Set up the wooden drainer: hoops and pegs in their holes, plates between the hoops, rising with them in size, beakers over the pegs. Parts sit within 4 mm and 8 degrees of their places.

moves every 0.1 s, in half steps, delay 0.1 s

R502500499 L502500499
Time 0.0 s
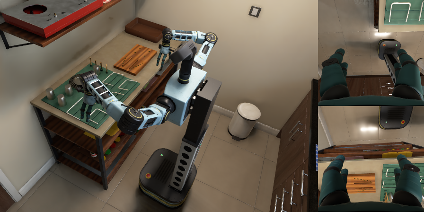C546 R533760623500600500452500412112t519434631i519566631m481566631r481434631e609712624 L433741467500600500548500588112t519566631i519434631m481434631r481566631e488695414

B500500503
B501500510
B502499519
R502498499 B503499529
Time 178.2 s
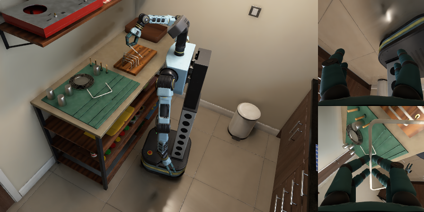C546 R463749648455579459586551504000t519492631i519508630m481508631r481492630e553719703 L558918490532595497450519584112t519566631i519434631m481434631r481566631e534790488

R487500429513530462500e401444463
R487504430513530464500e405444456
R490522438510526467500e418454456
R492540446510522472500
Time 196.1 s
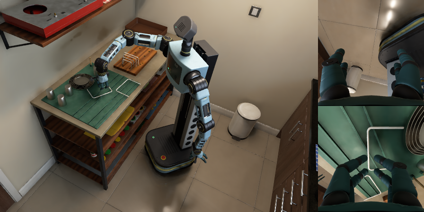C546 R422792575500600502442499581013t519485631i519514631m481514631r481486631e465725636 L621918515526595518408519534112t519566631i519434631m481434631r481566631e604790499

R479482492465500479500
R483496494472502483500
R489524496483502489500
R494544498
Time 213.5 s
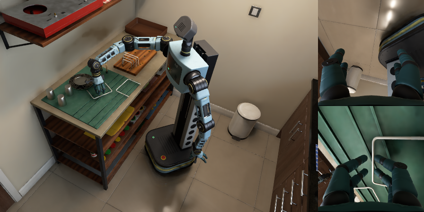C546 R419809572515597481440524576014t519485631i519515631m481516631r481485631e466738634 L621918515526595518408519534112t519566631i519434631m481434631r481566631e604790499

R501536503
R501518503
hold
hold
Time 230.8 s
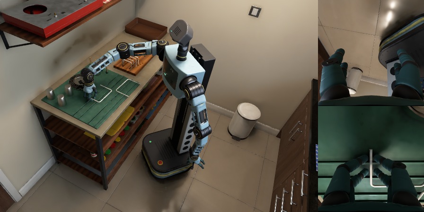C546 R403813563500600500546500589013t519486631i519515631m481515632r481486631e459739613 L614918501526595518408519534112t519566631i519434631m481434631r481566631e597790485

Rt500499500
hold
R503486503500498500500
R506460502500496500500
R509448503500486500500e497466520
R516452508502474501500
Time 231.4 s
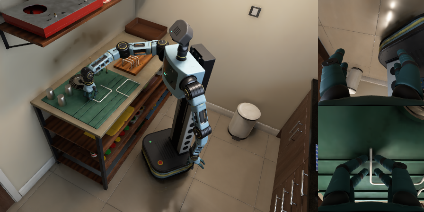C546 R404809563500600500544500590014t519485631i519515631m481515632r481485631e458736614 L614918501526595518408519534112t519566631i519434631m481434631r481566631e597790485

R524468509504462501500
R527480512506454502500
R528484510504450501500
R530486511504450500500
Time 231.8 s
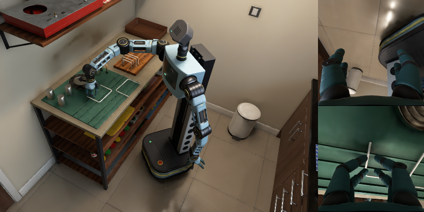C546 R408804565499600502517498598014t519485631i519515631m481515632r481485631e458732619 L614918501526595518408519534112t519566631i519434631m481434631r481566631e597790485

R530486511504450500500
R530486511506450502500
R532486512506450502500
R532486512504450501500
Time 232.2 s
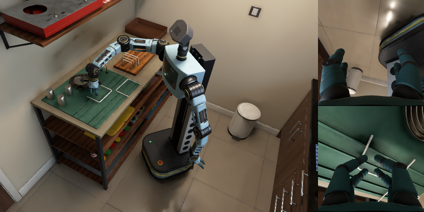C546 R413802567497600505488495599014t519485631i519515631m481515632r481485631e458730624 L614918501526595518408519534112t519566631i519434631m481434631r481566631e597790485

R530486511504450500500
R530486511504450500500
R530488511506450500500
R530486511506450502500
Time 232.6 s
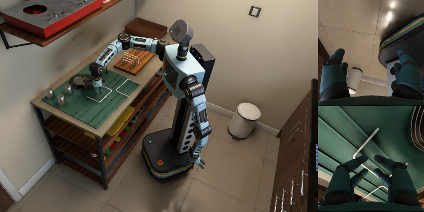C546 R417800568495600506464492593014t519485631i519515631m481515632r481485631e459728629 L614918501526595518408519534112t519566631i519434631m481434631r481566631e597790485

R530486511504450501500
R530486511504450501500
R532486512504450500500
R532486512504450500500
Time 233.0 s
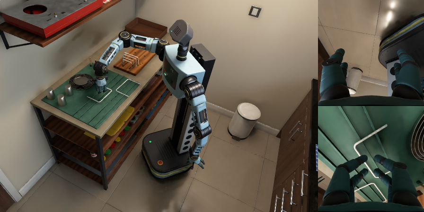C546 R422798570492599507439490578014t519485631i519515631m481515632r481485631e460727633 L614918501526595517408519534112t519566631i519434631m481434631r481566631e597790485

R530486511506450502500
R530486511506450502500e507486522
R528494510504454501500e506488519
R524506509504460500500
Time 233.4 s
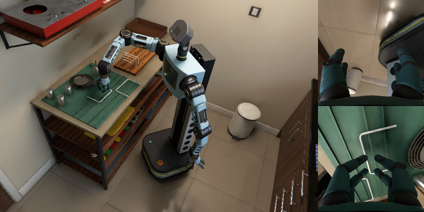C546 R427796571489599507418487555014t519485631i519515631m481515632r481485631e461725637 L614918501526595517408519534112t519566631i519434631m481434631r481566631e597790485

R519518507503470499500
R511530504
R508530503500492500500
R504520501
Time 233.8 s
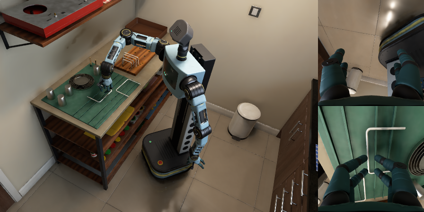C546 R429800572488599507412487546014t519485631i519515631m481515632r481485631e461726638 L614918501526595517408519534112t519566631i519434631m481434631r481566631e597790485

hold
hold
hold
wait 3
R502524501
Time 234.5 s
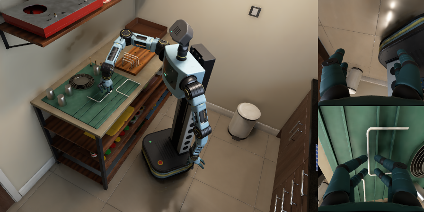C546 R429801572488599506412486546014t519485631i519515631m481515632r481485631e461727638 L614918501526595518408519534112t519566631i519434631m481434631r481566631e597790485

R502548501
R503562499
R502560501
R502546501
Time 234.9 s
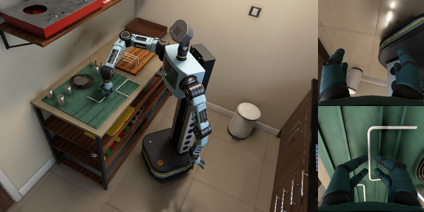C546 R429811572488599507412487546014t519485631i519515631m481515632r481485631e461730636 L614918501526595518408519534112t519566631i519434631m481434631r481566631e597790485

R502530501
R502514501499500502500
hold
hold
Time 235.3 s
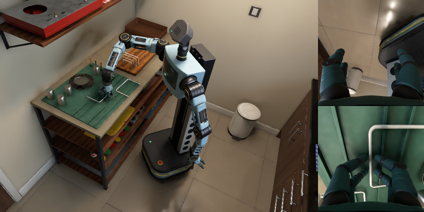C546 R429814572488599507412486546014t519485631i519515631m481515632r481485631e460732635 L614918501526595517408519534112t519566631i519434631m481434631r481566631e597790485

hold
Rt500504500i500494500m500494500r500505500
R502498501
Rt500505501i500494500m500494500r500506500
Rt500505500i500494499m500494499r500506499
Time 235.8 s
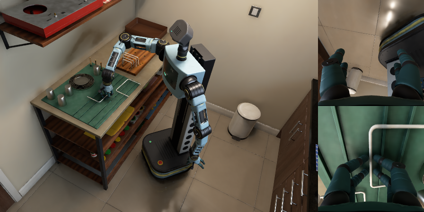C546 R429814572488599506412486546005t519489631i519510632m481510632r481490631e460732636 L614918501526595518408519534112t519566631i519434631m481434631r481566631e597790485

Rt500505500i500496500m500498500r500501500
Rt500503498i500494497m500494497r500506497
R499494502t500507496i500487494m500487494r500512494
R499492502t500511494i500481490m500481490r500518491
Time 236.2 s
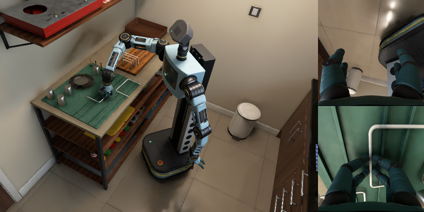C546 R429813572488599506412486546002t519491631i519509631m481509631r481491631e461732636 L614918501526595518408519534112t519566631i519434631m481434631r481566631e597790485

R502484501r500518491
R502480501
R502472501
R502468501m500482491
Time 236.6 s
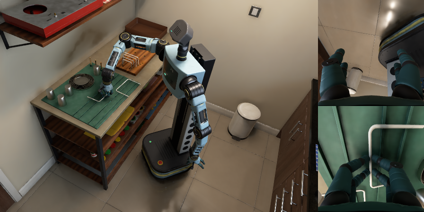C546 R429811572488599506412486546000t519492630i519508631m481508631r481492631e461731636 L614918501526595517408519534112t519566631i519434631m481434631r481566631e597790485

R502468501
R502472501
R502480501
hold
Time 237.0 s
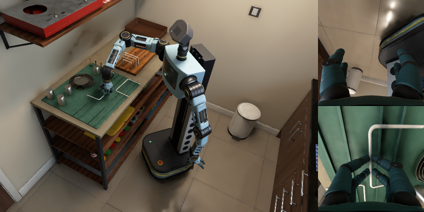C546 R429806572488599506412486546000t519492630i519508631m481508631r481492631e461729637 L614918501526595517408519534112t519566631i519434631m481434631r481566631e597790485

hold
hold
hold
R501480503
R501458503
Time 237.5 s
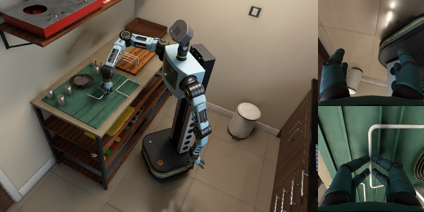C546 R429805572488599506412486546000t519492630i519508631m481508631r481492631e461729637 L614918501526595518408519534112t519566631i519434631m481434631r481566631e597790485

R502434501
R502422501
R502430501e503468503
R502448501
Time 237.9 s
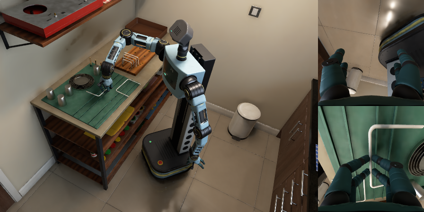C546 R429795572487599506412486546000t519492630i519508631m481508631r481492631e462724639 L614918501526595517408519534112t519566631i519434631m481434631r481566631e597790485

R502470501
hold
hold
hold
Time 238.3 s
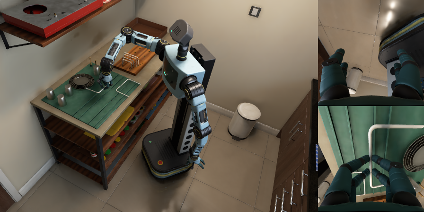C546 R429790572488599506412486546000t519492630i519508631m481508631r481492631e462722639 L614918501526595518408519534112t519566631i519434631m481434631r481566631e596790485

hold
B500500496
B501500486
B502500471
Ri500481490 B503501457
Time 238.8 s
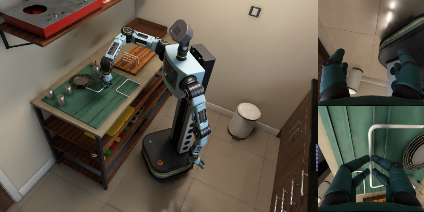C546 R429790577488599507415486550000t519492630i519508631m481508631r481492631e465722643 L610918499527595516410519538112t519566631i519434631m481434631r481566631e592790484

B504501445
B505501436
B505501430
B505501429
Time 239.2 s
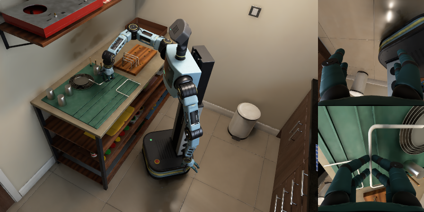C546 R430790598489599509424486563000t519492630i519508631m481508631r481492631e478722660 L597918492529595512417519552112t519566631i519434631m481434631r481566631e574790479

B505501431
B505501436
B504501445
B503500457
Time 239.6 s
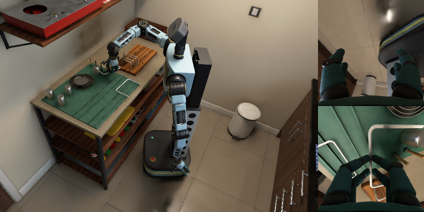C546 R438790627491599511439486578000t519492630i519508631m481508631r481492631e496722674 L577918486531595505431519569112t519566631i519434631m481434631r481566631e555790479

B502500470
B501500485
hold
R502498498502500500500
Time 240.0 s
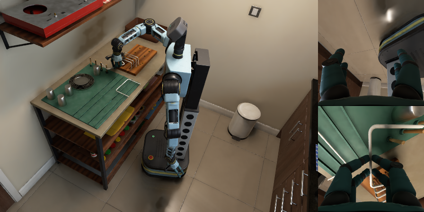C546 R441790634492599511444486582000t519492630i519508631m481508631r481492631e502722678 L571918485532595503435519573112t519566631i519434631m481434631r481566631e549790479

hold
hold
hold
R507472511492504499500
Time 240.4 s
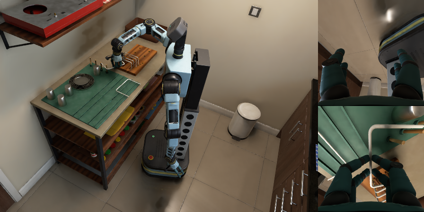C546 R441790633492599512444486582000t519492630i519508631m481508631r481492631e501722677 L572918485532595503435519573112t519566631i519434631m481434631r481566631e549790479

R513444523484508498500
R519410538473514497500
R524390545467518496500
R525378551463520497500
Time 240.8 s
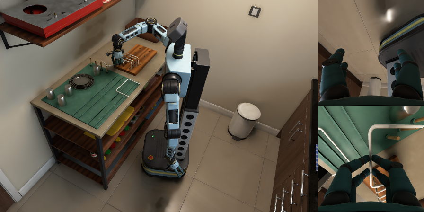C546 R443781637493600503448494585000t519492630i519508631m481508631r481492631e508720683 L572918485532595503435519573112t519566631i519434631m481434631r481566631e549790479

R527380553463520497500
R527400555461520495500
R528426557459522495500
R530458561457522495500
